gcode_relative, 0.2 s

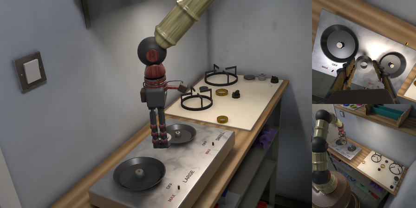R 593 383 152, 0 -1 -100, 42 -91 1, 59. Base. Camera 86 1131 699, 51 -74 -43, -84 -53 -10

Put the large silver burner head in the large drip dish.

G91 G1 X7.6 Y47.9 Z2.0 A0.0 B0.0 C0.0 S53.1
